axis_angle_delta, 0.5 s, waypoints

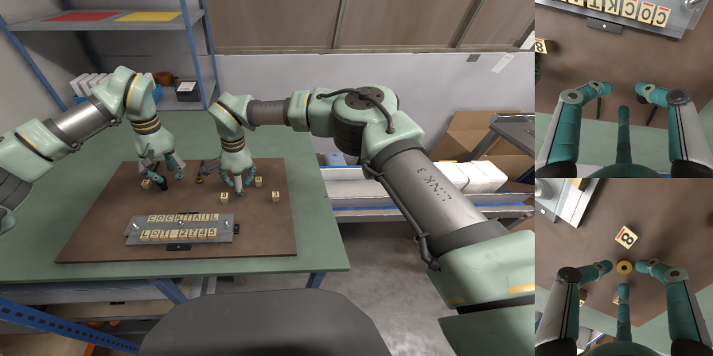R 552 56 953, 0 0 -100, 99 11 0, 38, tips 0 -27 147, 24 14 147, -23 13 147. L 561 251 1006, 0 0 -100, -64 76 0, 38, tips 0 27 147, 23 -13 146, -24 -14 147. Base. Head -3 45. Camera 109 -3 1426, 70 -4 -71, -6 -100 0

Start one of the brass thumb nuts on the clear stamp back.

right position: 0.0 0.0 -2.1; rotation: -0.70 0.39 -0.60 0.1; gripper: 0.9; thumb: 0.0 1.0 0.0; index: -0.8 -0.5 0.0; middle: 1.0 -0.6 0.0
left position: 0.0 0.0 0.0; thumb: 0.0 0.0 0.0; index: 0.0 0.0 0.0; middle: 0.0 0.0 0.0
base: 0.0 0.0 0.0
